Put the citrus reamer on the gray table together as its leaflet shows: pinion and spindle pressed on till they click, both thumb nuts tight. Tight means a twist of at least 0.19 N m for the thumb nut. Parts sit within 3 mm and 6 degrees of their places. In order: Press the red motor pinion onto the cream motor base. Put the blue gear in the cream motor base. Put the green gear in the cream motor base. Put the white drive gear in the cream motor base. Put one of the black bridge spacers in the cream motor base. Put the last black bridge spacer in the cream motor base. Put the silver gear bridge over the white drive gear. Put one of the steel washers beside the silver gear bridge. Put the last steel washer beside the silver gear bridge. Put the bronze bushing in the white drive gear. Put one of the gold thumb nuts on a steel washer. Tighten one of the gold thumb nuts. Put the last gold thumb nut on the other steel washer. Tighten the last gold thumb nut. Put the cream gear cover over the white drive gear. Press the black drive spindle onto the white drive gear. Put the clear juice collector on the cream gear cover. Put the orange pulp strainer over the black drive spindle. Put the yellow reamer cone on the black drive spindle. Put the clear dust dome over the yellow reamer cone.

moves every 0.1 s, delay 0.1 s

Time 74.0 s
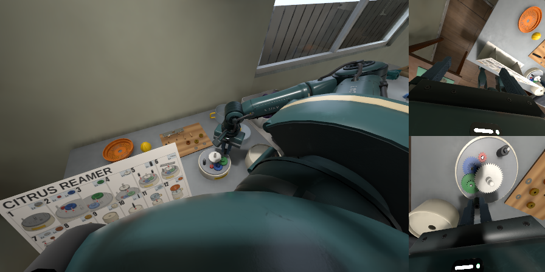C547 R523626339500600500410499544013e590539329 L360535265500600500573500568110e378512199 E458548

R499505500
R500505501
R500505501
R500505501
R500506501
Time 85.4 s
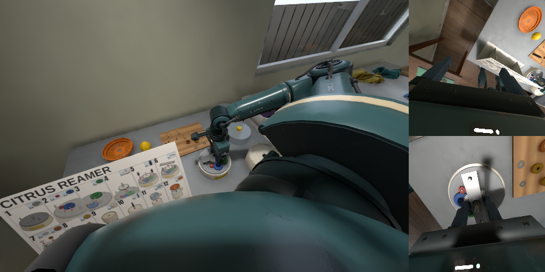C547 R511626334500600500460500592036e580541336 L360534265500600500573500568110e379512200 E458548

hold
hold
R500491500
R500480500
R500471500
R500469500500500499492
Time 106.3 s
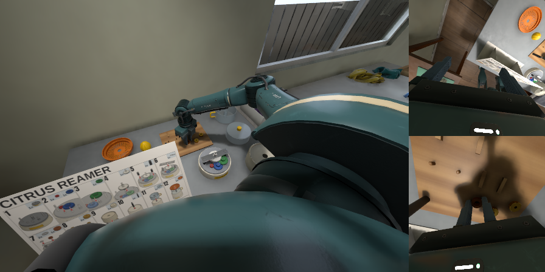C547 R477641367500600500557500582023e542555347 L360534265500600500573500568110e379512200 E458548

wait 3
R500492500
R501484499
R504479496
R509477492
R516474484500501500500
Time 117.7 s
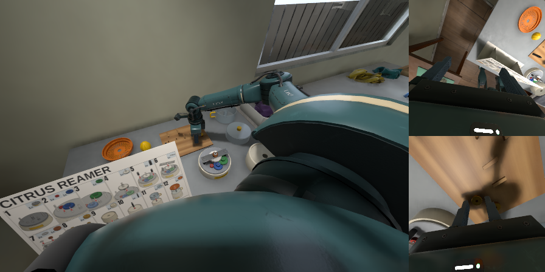C547 R489638368500600500491500600036e553552346 L360534265500600500573500568110e379512200 E458548

R500510499500500501500
R500509499
R500505500
hold
hold
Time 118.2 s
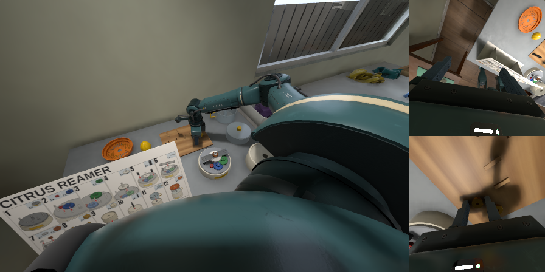C547 R489641368500600500491500600036e552553346 L360534265500600500573500568110e379512200 E458548

R500500500500500500464
hold
hold
hold
hold
hold
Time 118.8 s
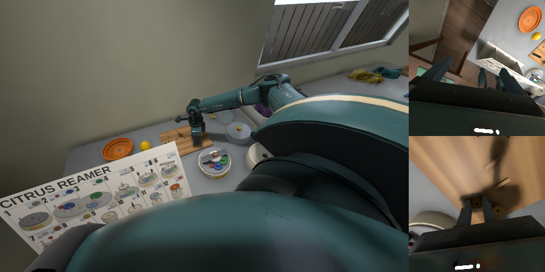C547 R489642368500600500491500600023e552553346 L360534265500600500573500568110e379512200 E458548

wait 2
R500491500
R500482499
R501478495500501500500
R504477488499503500500
R507475477499507500500
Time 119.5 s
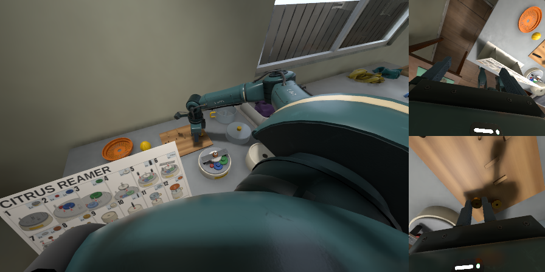C547 R489634366500600500492500600023e554551346 L360534265500600500573500568110e379512200 E458548

R510473466500509499500
R511474459500511499500
R512476456500512499500
R513479454499513500500
R512482455499513500500
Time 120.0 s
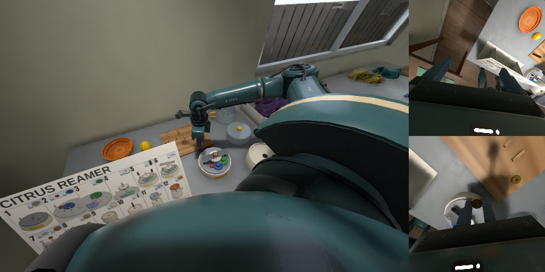C547 R495620344499600501514499599023e567545342 L360534265500600500573500568110e379512200 E458548

R511488460499511499500e510493497
R509494466499509499500
R506501478499506500500
R504506487500503500500
R501506495500502500500
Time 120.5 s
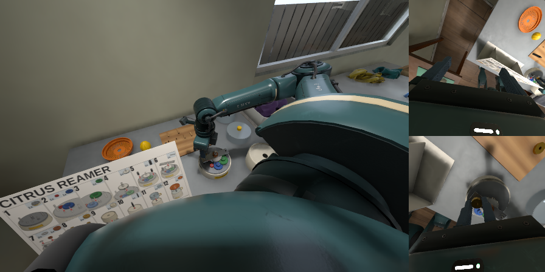C547 R499617329500600500528500596023e571544341 L360534265500600500573500568110e379511200 E458548

R500502498
hold
R500500500
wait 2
R500501500
R500503500
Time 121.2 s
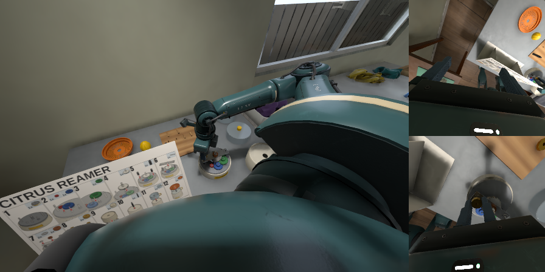C547 R499618329500600500529500596023e570544341 L360534265500600500573500568110e379511200 E458548

R499504500
R499504500
R500504500
R500504500
R500504500
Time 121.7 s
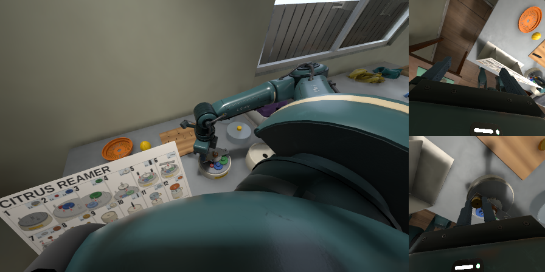C547 R499620329500600500528500596023e570545341 L360534265500600500573500568110e379511200 E458548

R500504500
R500504500
hold
hold
R500500500
hold
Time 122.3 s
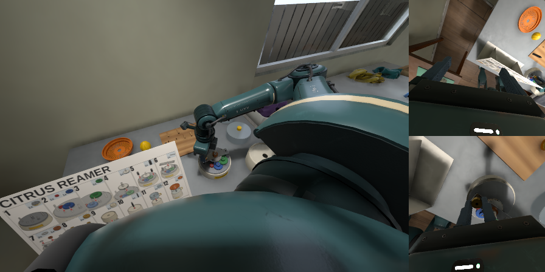C547 R499621329500600500528500596023e570545342 L360534265500600500573500568110e379511200 E458548

hold
hold
hold
R500500500500522500500
R500500500499544500500
R500500500499552500500
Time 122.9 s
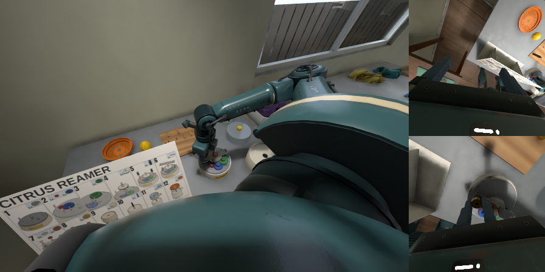C547 R499621329500600500557500582023e570546341 L360534265500600500573500568110e379511200 E458548

R500500500499553500500
R500500500499553500500
R500500500499553500500e500500500
R500500500499552500500
R500500500499552500500
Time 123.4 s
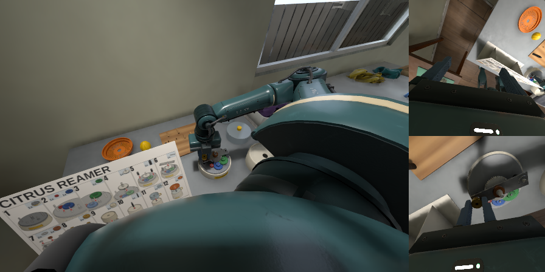C547 R499621329500600500600500499023e570547341 L360534265500600500573500568110e379511200 E458548

R500500500499553500500
R500500500499554500500
R499500500499553500500e500500500
R499500500499549500500
R499500500500531500500
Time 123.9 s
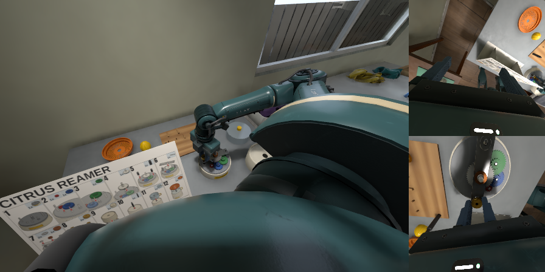C547 R499621329500600500556500417023e571548341 L360534265500600500573500568110e379511200 E458548

R499500500500511500500
hold
hold
R499500500500477500515
R499500500501454500508
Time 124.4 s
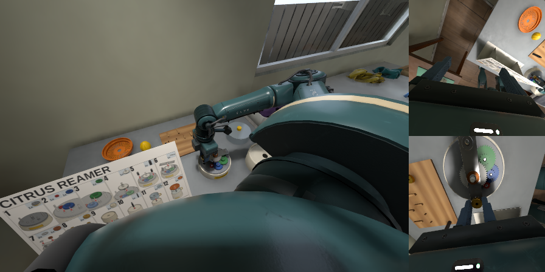C547 R499621329500600500558500418024e570548341 L360534265500600500573500568110e379512200 E458548

R499501500501445500500
R500501500501444500500e500494502
R501500500500444500500
R501499500500445500500
R500500500501445500500
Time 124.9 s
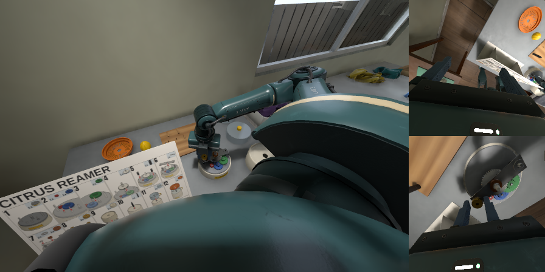C547 R499621329500600500600500497031e570547341 L360533265500600500573500568110e379511200 E458548

R500500500501444500500
R500500500501445500500
R500500500500445500500
R500500500500445500500e500496501
R500500500501448500500
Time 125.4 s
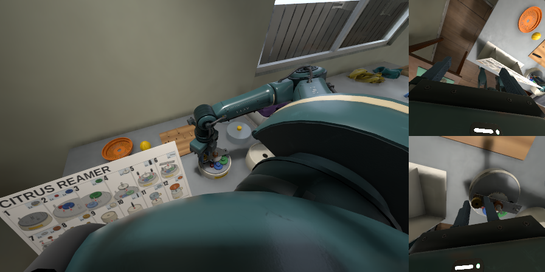C547 R499621329500600500554500584031e570546341 L360533265500600500573500568110e379511200 E458548

R500500500501467500500
R500500500500488500500
hold
hold
R500500500500523500469
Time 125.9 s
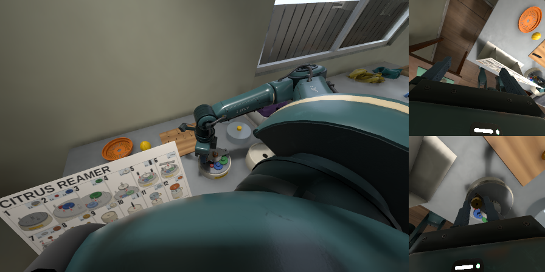C547 R498621329500600500517500599031e570545341 L360534265500600500573500568110e379511200 E458548

R500500500499546500500
R500500500499555500500e500500500
R500500500499556500500
R500500500499556500500
R500500500499556500500
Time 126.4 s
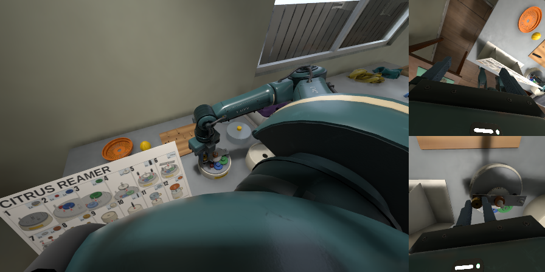C547 R499621329500600500590500544023e570547341 L360534265500600500573500568110e379511200 E458548

R500500500499556500500
R500500500499556500500
R500500500499555500500e500500500
R500500500499556500500
R499500500499556500500
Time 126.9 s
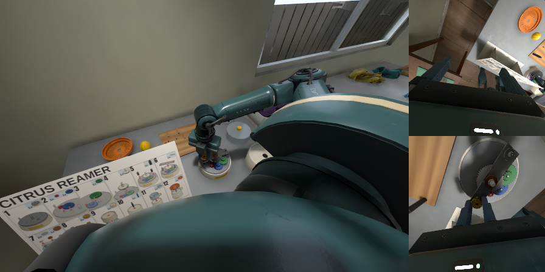C547 R499621329500600500584500445023e571547341 L360534265500600500573500568110e379511200 E458548

R499500500499552500500
R499500500500533500500
R499500500500512500500
hold
hold
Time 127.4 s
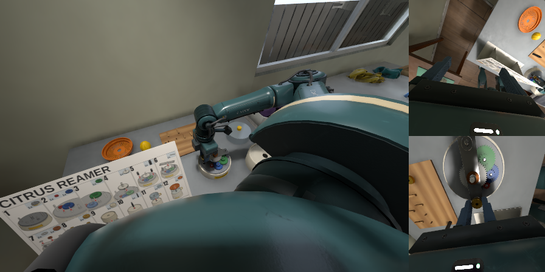C547 R499621329500600500546500411023e571549340 L360533265500600500573500568110e379511200 E458548

R499500500500477500515
R499500500500454500508e500497501
R499500500501444500500
R500501500501443500500
R501501500501444500500e499496501
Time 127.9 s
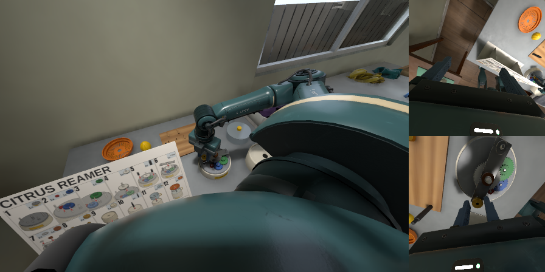C547 R498621329500600500594500467031e570548341 L360534265500600500573500568110e379512200 E458548

R500500500501444500500
R500499500500445500500
R500500500500444500500
R500500500501444500500
R500500500501445500500e499494502
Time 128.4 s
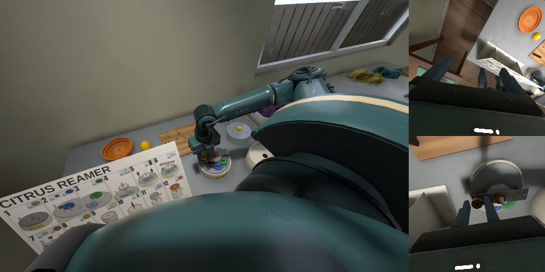C547 R498621329500600500577500564031e570547341 L360534265500600500573500568110e379511200 E458548

R500500500501445500500
R500500500501448500500
R500500499500467500500
R500500500500488500500
hold
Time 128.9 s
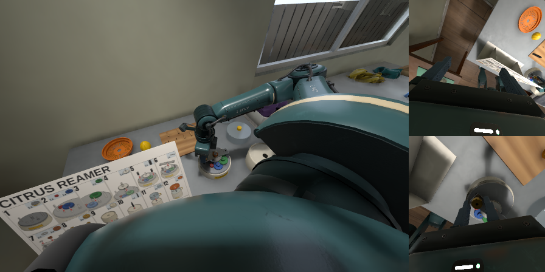C547 R498621329500600500517500599031e569545342 L360533265500600500573500568110e379511200 E458548

hold
R500500500499523500469
R500500500499546500500
R501500500499555500500
R501500500499555500500
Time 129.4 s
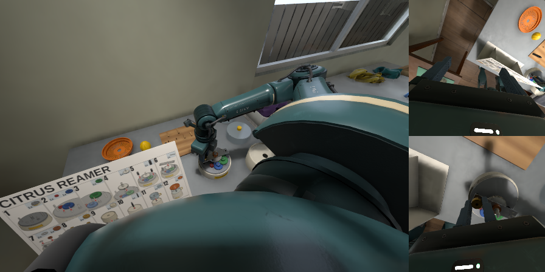C547 R498621329499600500564500576024e570546341 L360533265500600500573500568110e379511200 E458548

R500500500499556500500e500500500
R500500500499556500500
R500500500499555500500
R500500500499555500500
R500500499499556500500
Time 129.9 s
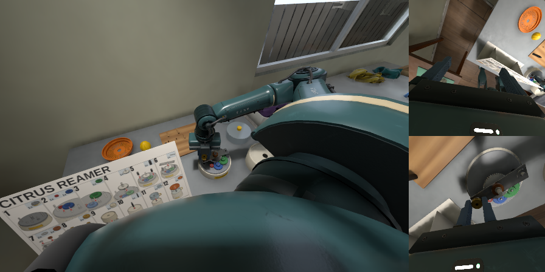C547 R499621329500600500599500484024e570547341 L360534265500600500573500568110e379511200 E458548

R499500500499556500500
R499500500499555500500e500501500
R499500500499552500500
R499500500500533500500
hold
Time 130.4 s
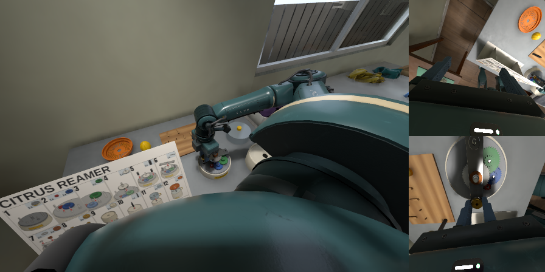C547 R499621329500600500549500413024e571549340 L360534265500600500573500568110e379511200 E458548

hold
R499500500500500501500
hold
hold
R499500500500477500515
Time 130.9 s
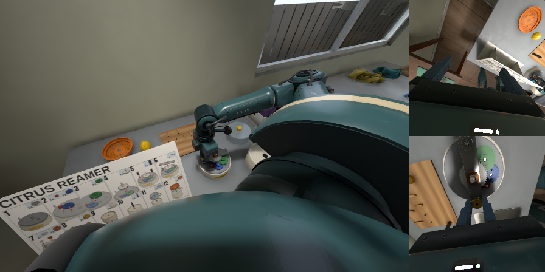C547 R499621329500600500547500412024e571549340 L360534265500600500573500568110e379511200 E458548

R499500500501454500508
R500500500501445500500e498494502
R500500500501444500500
R500500500501444500500
R500500500500444500500
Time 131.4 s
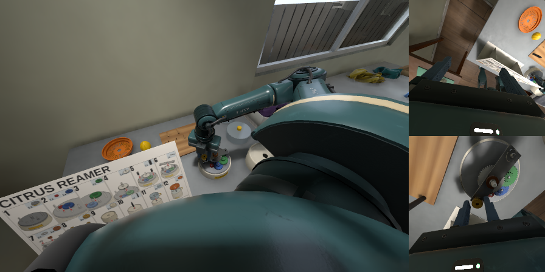C547 R498621329500600501599500487032e570547341 L360533265500600500573500568110e379511200 E458548

R500500500500444500500
R500500500501445500500
R500500500501445500500
R500500500501444500500e499496501
R500500500501444500500
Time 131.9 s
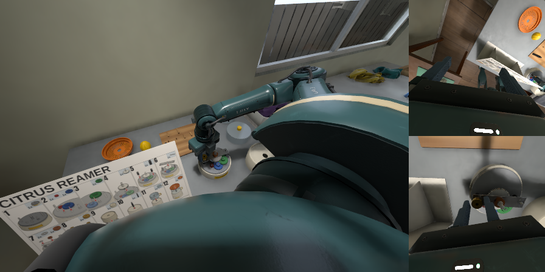C547 R498621329500600500562500579032e570546341 L360533265500600500574500568110e379511200 E458548

R500500500500449500500
R500500500500468500500
R500500500500488500500
hold
R501500500500500500500
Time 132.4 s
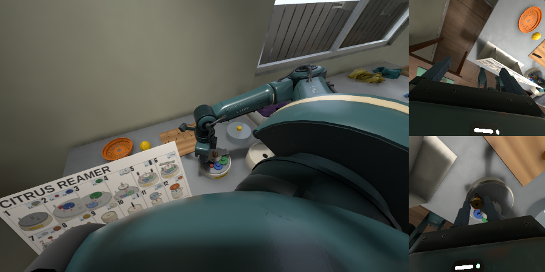C547 R498621329500600500517500599032e570546341 L360534265500600500573500568110e379511200 E458548

hold
R500500500500504500468
R500500500500523500500
R500500500499544500500e501499500
R500500500499554500500
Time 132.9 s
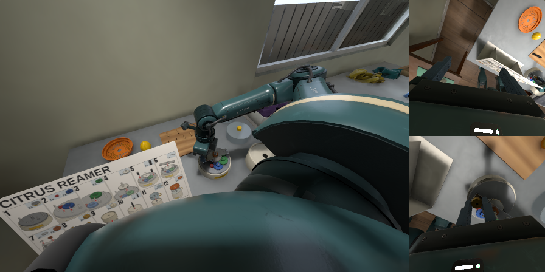C547 R499621329499600500548500588024e570546341 L360534265500600500573500568110e379511200 E458548

R500500500499555500500
R500500500499556500500
R500500500499556500500
R500500500499556500500
R500500500499556500500e499500500
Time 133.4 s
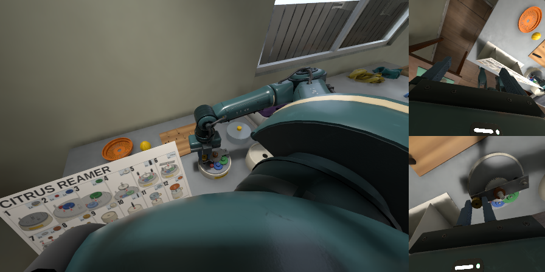C547 R499621329500600500600500503024e570548341 L360534265500600500573500568110e379511200 E458548

R500500500499555500500
R500500500500555500500
R500500500499556500500
R499500500499552500500
R499500500499533500500
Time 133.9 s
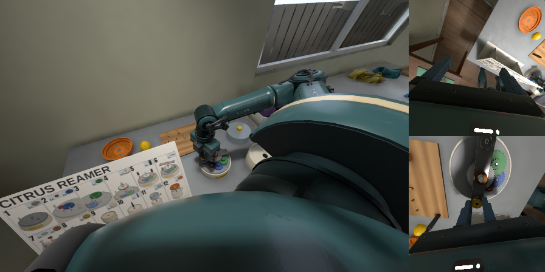C547 R499621329499600500556501417024e571549340 L360534265500600500573500568110e379511200 E458548

R499500500500512500500
R499500500500502500500
hold
R499500500500496500515
R499500500500476500508e499495502
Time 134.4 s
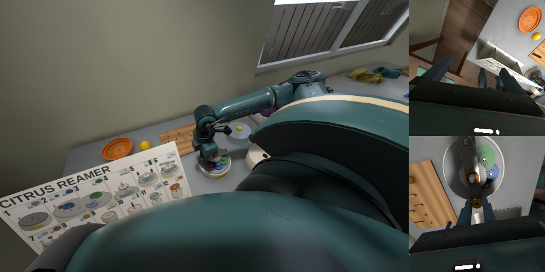C547 R499621329500600500548500412024e571549340 L360534265500600500573500568110e379511200 E458548

R500500500500456500500
R500500501501446500500
R501500500501444500500
R500500500501444500500
R500500500501445500500
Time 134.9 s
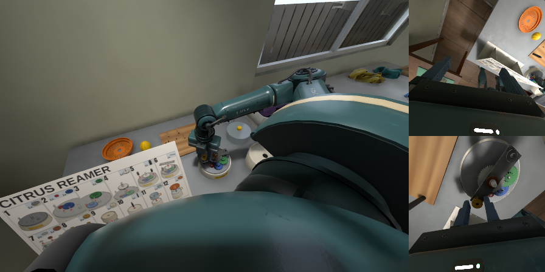C547 R499621329500600500599500487032e570547341 L360533265500600500573500568110e379511200 E458548

R500500500500445500500e500496501
R500500500500444500500
R500500500501444500500
R500500500501444500500
R500499500501444500500e500496501
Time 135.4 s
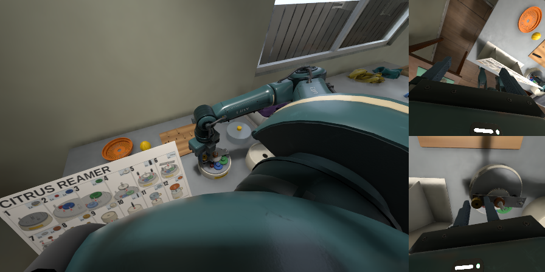C547 R499621329500600500562500578032e570546341 L360534265500600500573500568110e379511200 E458548

R500500500500448500500
R500500500500468500500
R500500500500488500500
hold
hold
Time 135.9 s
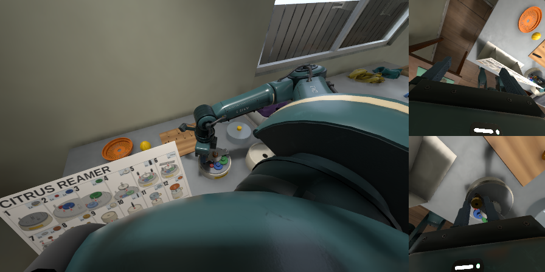C547 R499621329500600500517500599032e570546341 L360534265500600500573500568110e379511200 E458548

R500500500500523500468
R500500500500546500500
R500500500499555500500e501500500
R500500500499556500500
R500500500499556500500
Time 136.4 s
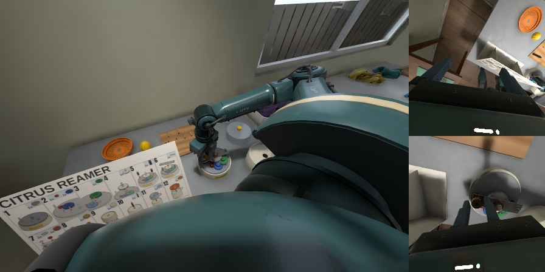C547 R498621329500600500579500561032e570546341 L360533265500600500573500568110e379511200 E458548

R500501500500556500500
R500501500500556500500
R500500500499556500500e501499500
R500500500499555500500
R500500500499555500500
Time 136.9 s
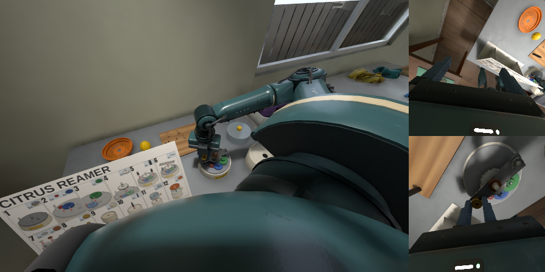C547 R499621329500600500593500463024e570547341 L360534265500600500573500568110e379511200 E458548

R499500500499556500500
R499500500499553500500
R499500500500533500500
R499500500500512500500
hold
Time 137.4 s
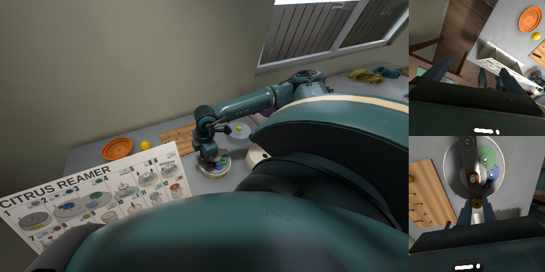C547 R499621329500600500547500412024e571549340 L360534265500600500573500568110e379511200 E458548

hold
R499500500500477500515
R499500500500454500508
R499500500501444500500e498495502
R500500500501444501500
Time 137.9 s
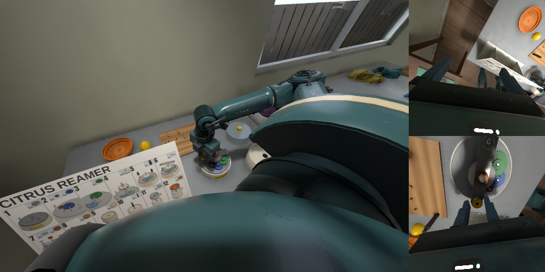C547 R498621329500600500585500448032e570548341 L360534265500600500573500568110e379511200 E458548

R501500500500444500500
R501500500500444500500
R500500500501444500500
R500500500501445500500
R500500500501444500500e498494502
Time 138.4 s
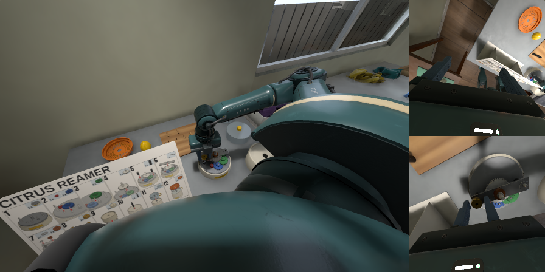C547 R499621329500600500589500546032e570547341 L360533265500600500573500568110e379511200 E458548

R500500500501444500500
R499500500501444500500
R500500500500448500500
R500500500500468500500
R501500500500488500500
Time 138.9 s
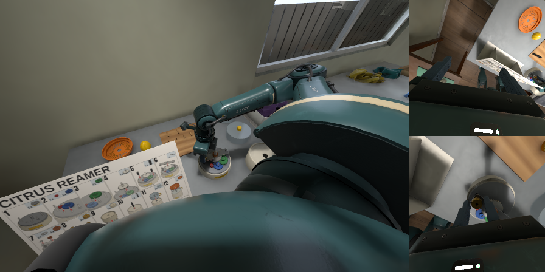C547 R498621329500600500519500598032e570545342 L360533265500600500573500568110e379511200 E458548

hold
R500500500
R500500500500504500468
R500500500500523500500
R500500500500544500500
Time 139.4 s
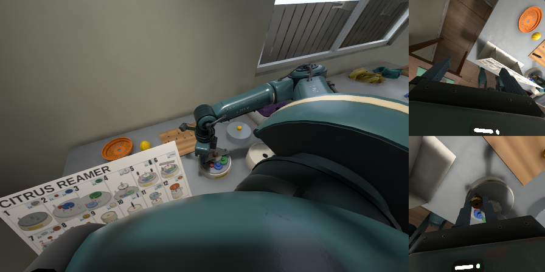C547 R499621329500600500530500595024e570545341 L360533265500600500573500568110e379511200 E458548

R500500500499554500500
R500500500499556500500e500500500
R500500500499556500500
R500500500499556500500
R500500500499556500500
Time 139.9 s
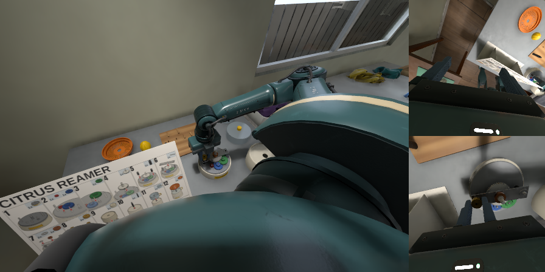C547 R499621329500600500597500524023e570547341 L360533265500600500573500568110e379511200 E458548

R500500500499556500500
R500500500499555500500e500499500
R500500500499556500500
R500500500499556500500
R500500500499552500500
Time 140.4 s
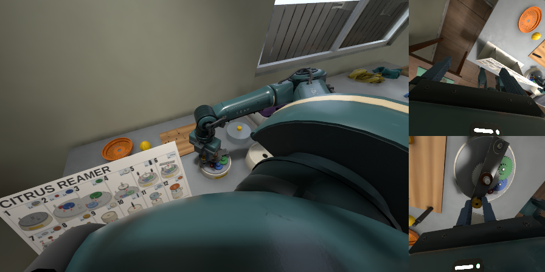C547 R499621329499600500570501429023e571548341 L360534265500600500573500568110e379511200 E458548

R500500500500532500500
R500500500500512500500
hold
hold
R499500500500476500515
